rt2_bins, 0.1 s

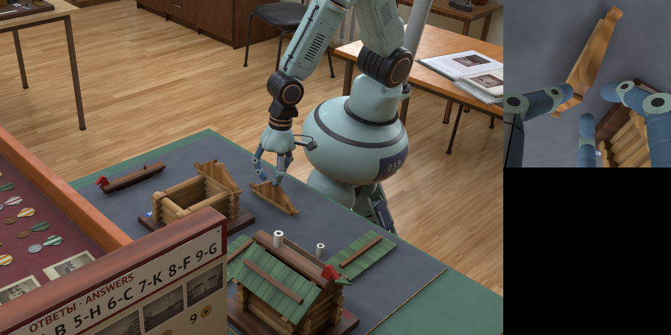R -43 -427 97, -1 -11 -99, -2 -99 11, 33, tips 0 -25 147, 21 12 146, -21 12 146. Base. Camera 888 -1419 965, -61 60 -53, 69 72 2

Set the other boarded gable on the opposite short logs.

0 128 128 122 129 128 128 196 128 128 128 128 128 128 128 128 128 128 128 128
